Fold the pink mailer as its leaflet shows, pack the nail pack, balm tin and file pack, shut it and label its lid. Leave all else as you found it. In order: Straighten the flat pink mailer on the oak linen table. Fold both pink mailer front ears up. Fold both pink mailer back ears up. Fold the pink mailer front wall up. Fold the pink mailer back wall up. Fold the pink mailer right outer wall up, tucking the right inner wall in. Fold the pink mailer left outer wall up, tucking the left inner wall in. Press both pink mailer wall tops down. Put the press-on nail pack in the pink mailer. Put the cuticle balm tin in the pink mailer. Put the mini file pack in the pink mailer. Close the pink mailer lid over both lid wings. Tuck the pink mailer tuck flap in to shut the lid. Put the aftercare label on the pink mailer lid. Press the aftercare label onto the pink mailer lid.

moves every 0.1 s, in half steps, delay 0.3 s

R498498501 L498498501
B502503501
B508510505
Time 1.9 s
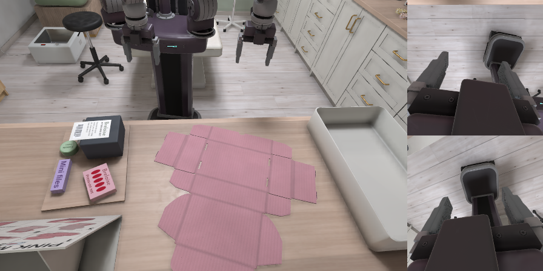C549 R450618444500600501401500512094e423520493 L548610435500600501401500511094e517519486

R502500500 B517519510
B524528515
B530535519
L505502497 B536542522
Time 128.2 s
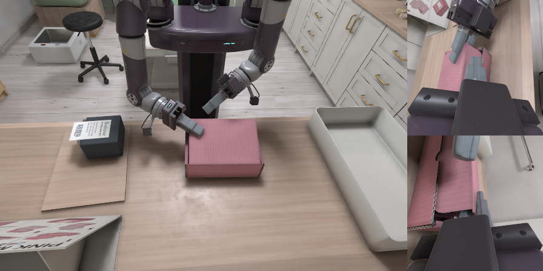C549 R504631367585524452507406466009e456552415 L509622386427553457498562579000e553523421

L531532457
R499498502498500499513 L512536479
L501522494
hold
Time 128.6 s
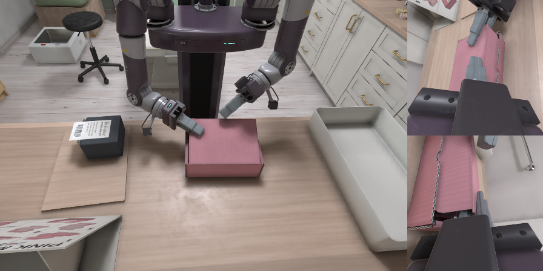C549 R504631367585524452507406466009e456552415 L519623376426553457498561579000e561525417

hold
hold
hold
hold
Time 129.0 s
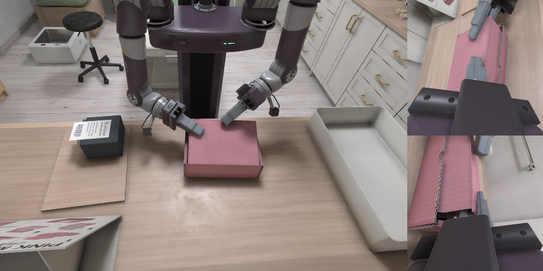C549 R504632367584524452508406466016e456552415 L520625375426552457498561579000e561528415

R487494499
R472492498
R454494499
R442496498
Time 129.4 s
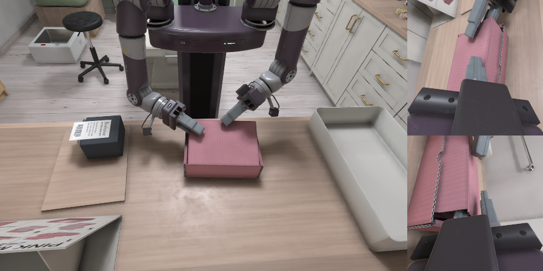C549 R504631367585524452507406466023e456552415 L520626375427553457498561579000e561528415

R439496499
R446492497 L500504504
R462478500 L501512507
R476460500 L500522509
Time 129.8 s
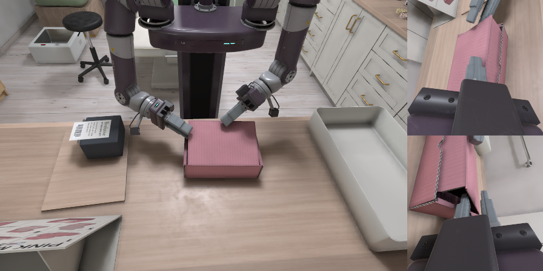C549 R493631366585524452507406466022e449552416 L519626375427552457498562579000e561528415

R485444500 L500526509
R488438501 L501526507
R493458501 L502524505
L502522505
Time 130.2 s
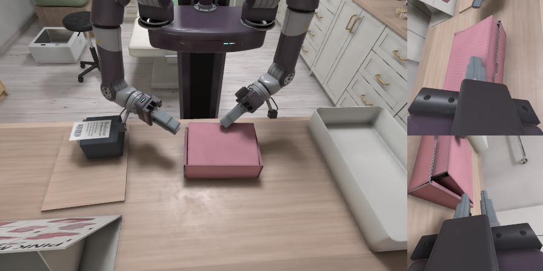C549 R485625366584524452507406467022e444548417 L519629376427553457498561579000e561530414

L501518503
L501512503
L501508503
L501506503
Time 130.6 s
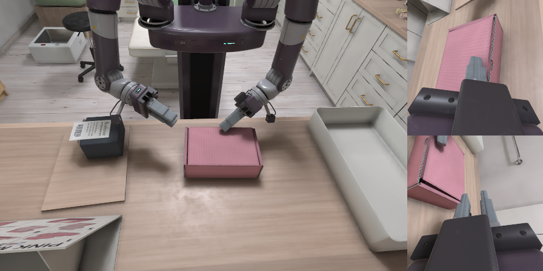C549 R484618366585523452507406466022e443541420 L519635377427552457498561579000e562537412

hold
R501498503
hold
hold
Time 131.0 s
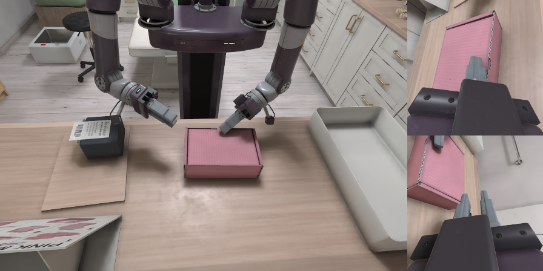C549 R484618366585523452507406467022e443541420 L519637377427553457498561579000e562538412

hold
hold
R501496503
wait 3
R468500507498502499500 L516482494
R433500511496502500500 L532466488
R411498512492502498500 L543456482
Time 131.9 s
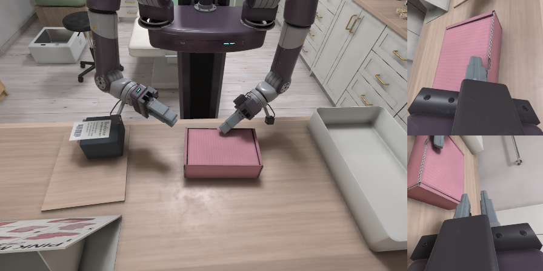C549 R484617366585523452507406467022e443541420 L519637377427553457498561579000e562538412

R401498514490502498510 L544452481
R397498514490502498500 L539458483
R397498514489502499500 L527470488
R397498514489504499500 L516484494
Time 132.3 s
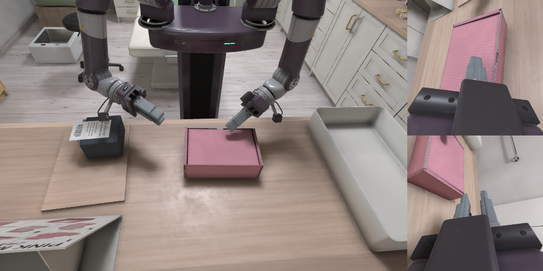C549 R472618368584521450506405470022e436542422 L525631374427553457498561579000e566533413

R397498514490504498500
R397498514490502498500
R396496516489502499500
R396496516487504499500
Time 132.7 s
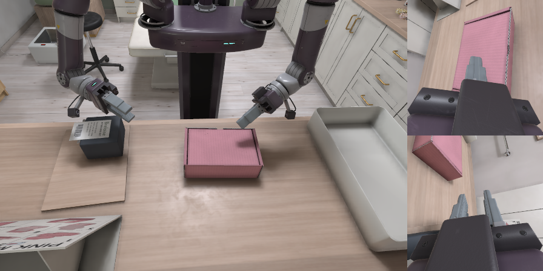C549 R449617371583516447504403477032e422547426 L531624371427553457498561579000e570528415

R397496514487504499500
R397498514490504498500
R397498514490504498500
R398496515489504499500
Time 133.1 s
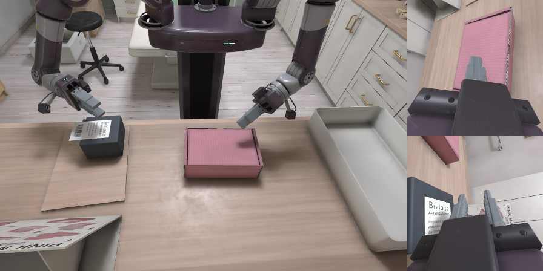C549 R426617374582510444502401485032e410555431 L531624371427553457498561579000e570528415

R402496512489504499500
R420496512490504498500
R443498509490504498500
R472498505492504498500
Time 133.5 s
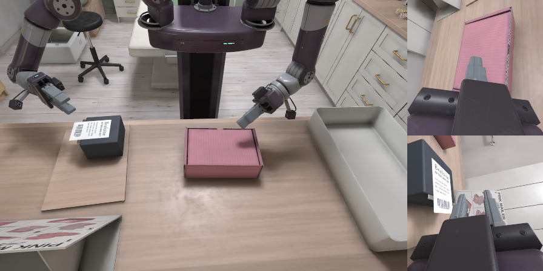C549 R403617377581505442501400493032e399566435 L531624371427553457498561579000e570528415

hold
R502496501
hold
R501502503500500500497
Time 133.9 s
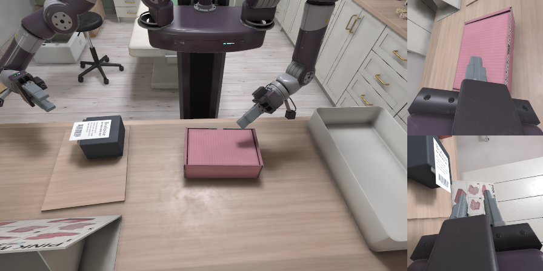C549 R390617379580500440500400500032e394577438 L531624371427553457498561579000e570528415

R506524505
R515546507
R524564505
R532568502
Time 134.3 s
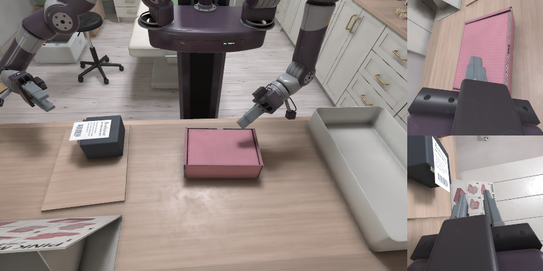C549 R390617379580499440499400500029e394577438 L531624371427553457498561579000e570528415

R538556493499502502500e512528492
R538538484499502502497e512510488
R534518483
R532504484 L501498503
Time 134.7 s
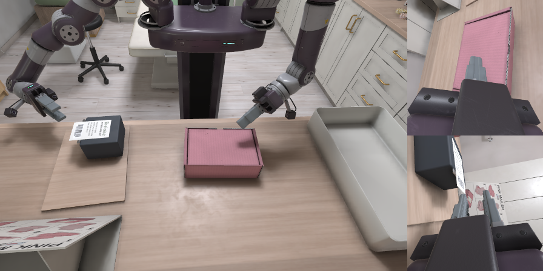C549 R394630380580499440499400500029e396587438 L531624371427553457498561579000e570528415

R524498487
R515496491
R508496497
R502498501500500500497
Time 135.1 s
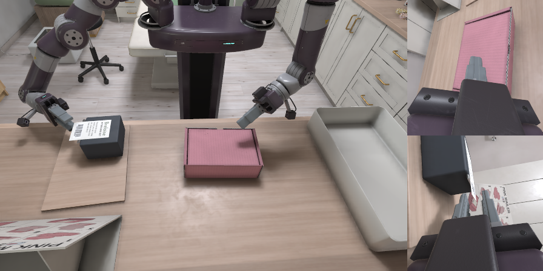C549 R402635376580500439500400501026e399588435 L531624371427553457498561579000e570528415

hold
R501496503500500500477
hold
hold
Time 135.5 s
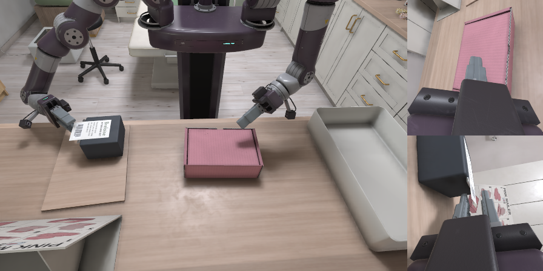C549 R404635374580500439500400500023e399587434 L531624371427553457498561579000e570528415

hold
hold
R499498502
R497496501
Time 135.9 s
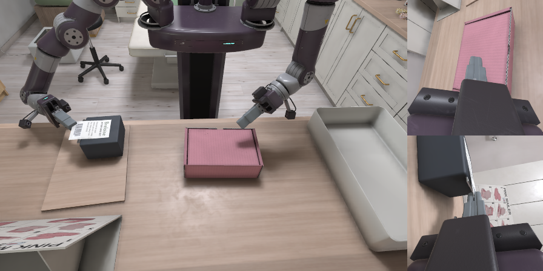C549 R403635374580500439500400500000e399586434 L531624371427553457498561579000e570528415

R489488499
R485480500
R487468500
R489458499
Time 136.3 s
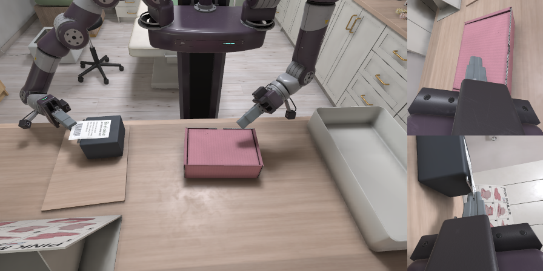C549 R403635374580500439500400500000e399587434 L531624371427553457498561579000e570528415

R493452501
R497452503
R499468502
hold
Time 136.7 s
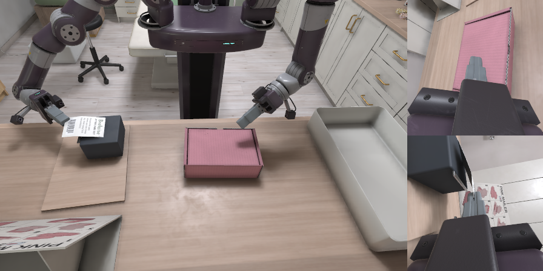C549 R400629373579500439500400500000e398583434 L531624371427553457498561579000e570528415

hold
hold
R533494500500516500500
R565492497498532499500
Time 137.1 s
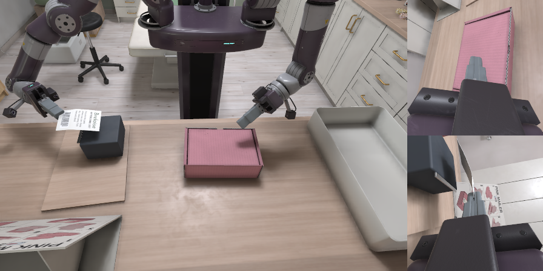C549 R399623373579500439500400500000e397577434 L531624371427553457498561579000e570528415

R587490498498536499500
R597490496500536500500
R598492492500536500500
R599496490500536500500
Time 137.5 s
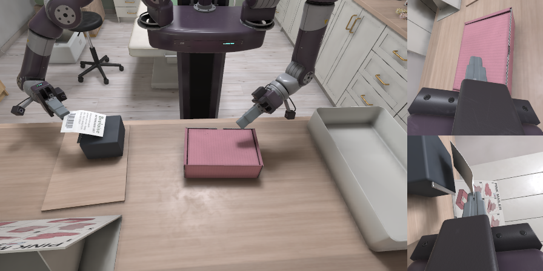C549 R405622373572499430499400501000e401568434 L531624371427553457498561579000e570528415

R599496490500536500500
R599496490500536500500
R600496493500536500500e579486448 Le499500502
R597498498501538498500
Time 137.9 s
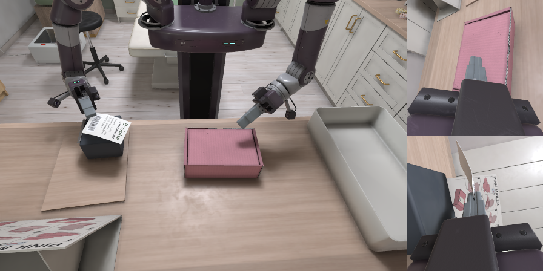C549 R426621370550499413499400501000e414556434 L531624371427553457498561579000e570528415

R594502501501538498500
R594504506500536500500
R592502509499534502500 L502498495
R590502510499534502500 L501500487
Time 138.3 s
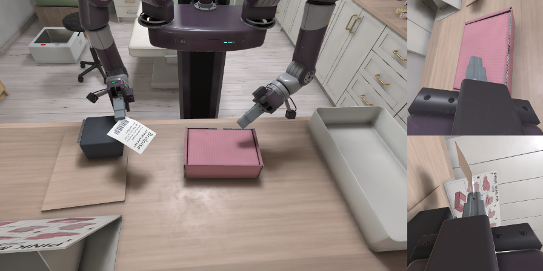C549 R447620368524500403499400500000e432552424 L531624371427553457498561579000e570528416

R592500511497534501500e700506519 L499502482
R595498513497536501500 L499504478
R597502514498538499500 L499504473498502499500
R596504515497540497500 L498502475
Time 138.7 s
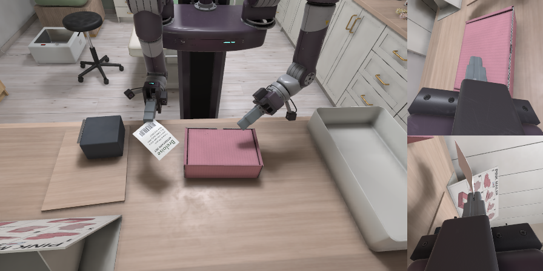C549 R467622368498501400500400499000e469553417 L532625369427553457498561579000e570528415

R596506515499540497500 L498502475
R595506513501538498500 L498504475
R595508513501536498500 L499502473
R593510512501536498500 L499502473
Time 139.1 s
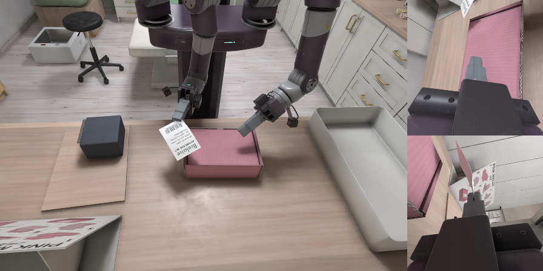C549 R490622371467499406501400501000e507555431 L531626363426553458499562579000e569531412

R585508511501536498500 L498502479500500500500
R572506506501536498500 L499502484
R545504503501526498500 L497500492
R515502500
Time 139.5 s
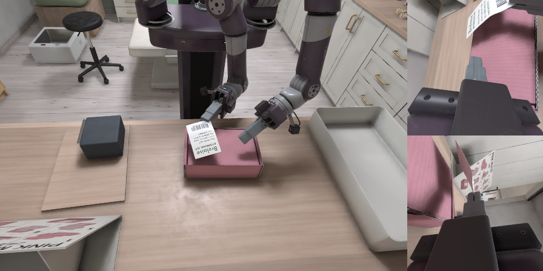C549 R508624374445499416501400501000e518561435 L531627358426553458499562579000e569533410

R500498500
hold
hold
hold
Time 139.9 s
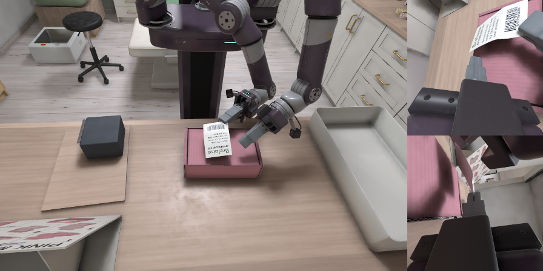C549 R519626374430500428500400500000e524570434 L532628355426553458499562579000e568534409

hold
R496498500
hold
hold
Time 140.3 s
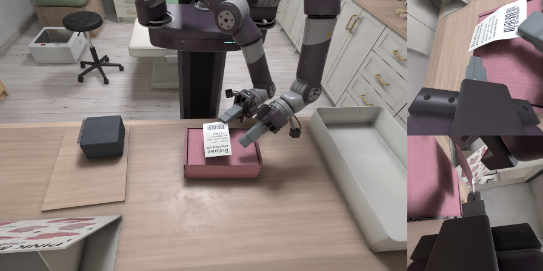C549 R519626374431500428500400500000e524570434 L531627355426553458499562579000e568534409

hold
R499504513501502498500
R500512520503504497500
R500520515505502494500
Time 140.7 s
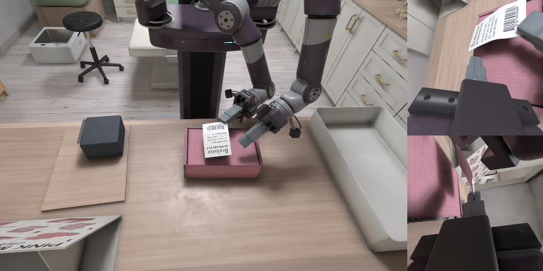C549 R519626374431500428500400500000e524569434 L531627355426553458499562579000e568534409

R499526506509500491500
R499528502511500490500
R497526503512500488500 L495498502
R497520503 L475500502
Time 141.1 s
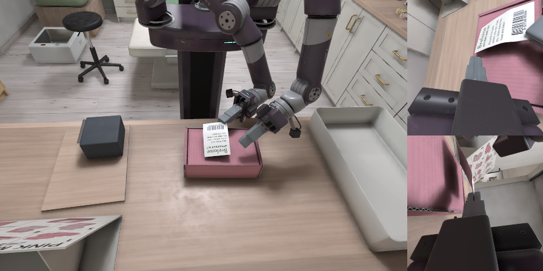C549 R519629377430505429496400497000e524570436 L531627355426553458499562579000e568534409

R498514505 L450502503
R498508504 L431508501
R497502503501500498500 L425514501
L443520500
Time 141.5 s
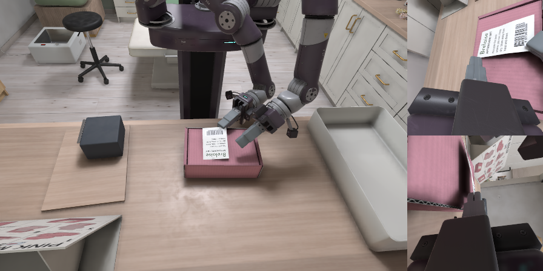C549 R519635377430513430490401491000e524570436 L528628355426553458499562579000e567534409

R499498502 L466524502
L486524502
L497522503
L499520502
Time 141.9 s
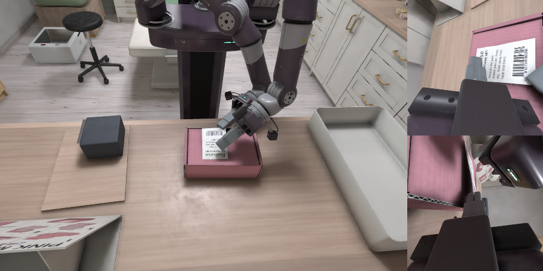C549 R519635377430514430490401490000e524571436 L515632355426553458499562579000e558537407

L497516501
hold
hold
R497498501500502500512
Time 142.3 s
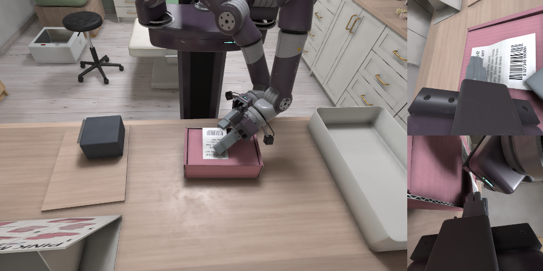C549 R519635377430514430490401490000e524571436 L514636355426552458499562579000e556542406

hold
R497498501500500500500
hold
R499498502
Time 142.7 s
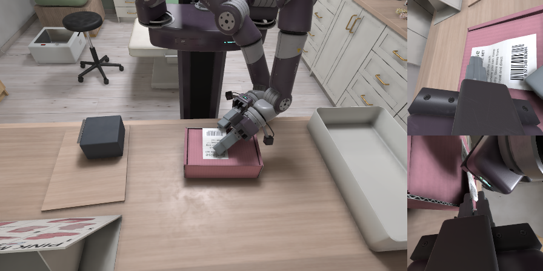C549 R519635377430514430490401490012e524571436 L514636355426552457499562578000e557542406

R508496510
R518494519
R520494524
R514492522 L498504504
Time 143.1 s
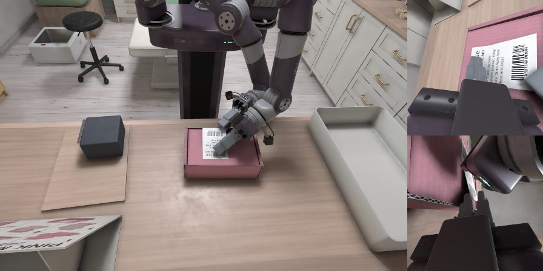C549 R519635378430514430490401490012e524571436 L514636355426552457499562578000e557542406

R480478506 L498494505
R443462489 L497482512
R427446482 L496486529
R426440484 L495498544
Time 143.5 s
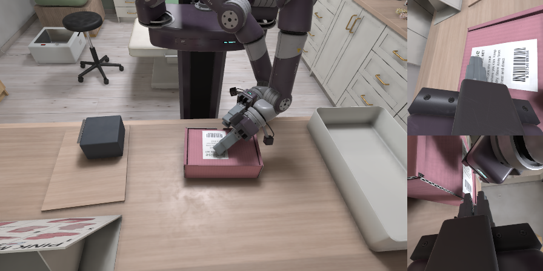C549 R521633382430514430490401490012e525568438 L514636355426552457499562578000e556542406

R439450490e464446488 L498514534
R451462493 L499518513
R451466491 L498500504
R448464489499502502540 L498484510
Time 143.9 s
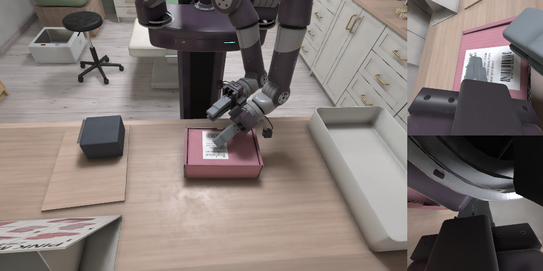C549 R508623378431514429490401490012e520556435 L514635362427553457499562579000e556539408

R444462492499502502540 L497486530
R443462496500500500540 L497498545
R443462496500500500526 L498512534
R443462494 L498518514
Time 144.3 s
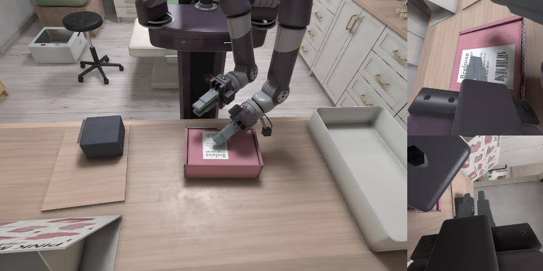C549 R498615376430514430490401490029e514547434 L514635363426553457499562579000e556539409

R445462490 L498502504
R447464491 L498484508
R456470495 L498486528
R468476498 L497498545
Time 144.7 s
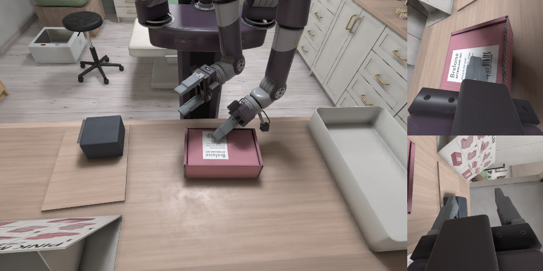C549 R486607375431514429490401490070e506537432 L514637369426552457499562578000e556539410

R484486501 L498512534
L499518513
L499498502
L502474501
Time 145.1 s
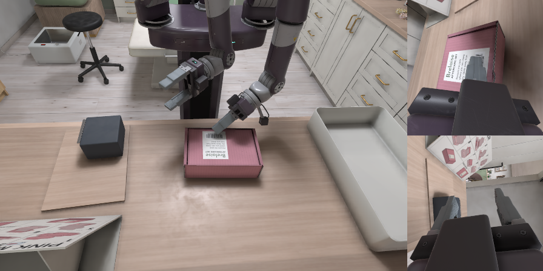C549 R477602373430514430490401490070e499530432 L514636375427553457499562579000e556537412

R497498501 L513456500
L530446503
L547442504
L558442502500502500540
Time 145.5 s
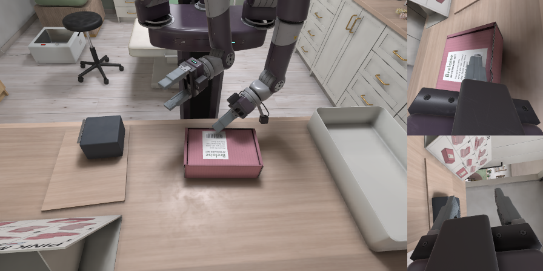C549 R477602373430514430490401490070e499530431 L514633376426553458499562579000e557536412

L567446502500502500540
L571452504500500500540
L573456503500500500537
L574456501
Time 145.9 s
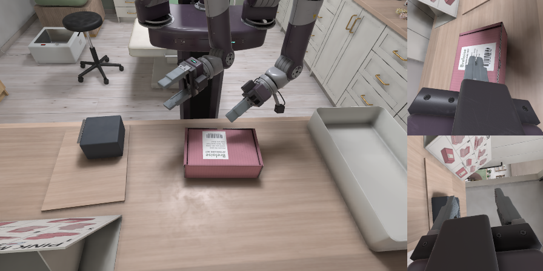C549 R477602373430514430490401490070e499530431 L527620376426553458499562578033e566523419

L575460504
L575464504
L561472501
L543480502
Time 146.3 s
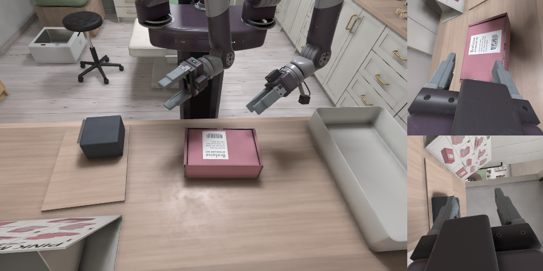C549 R477602373430514430490401490070e499530431 L541612376426553457499562578070e574518423

L521490503
L505496502
hold
hold
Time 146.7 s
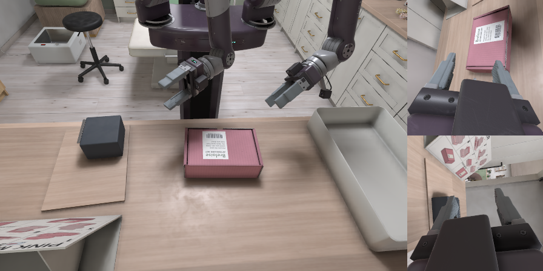C549 R477602373430514430490401490070e499530431 L553607376426552458499562579070e582514427

hold
hold
L497496501
L496496500
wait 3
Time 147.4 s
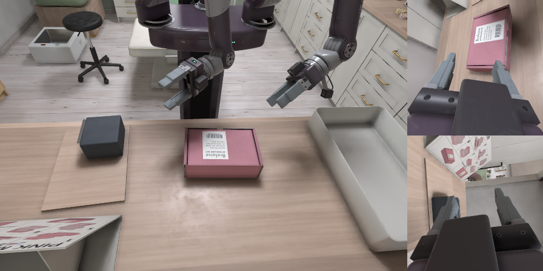C549 R477602373430514430490401490070e499530431 L553607376426552458499562579070e581514427

hold
hold
hold
hold
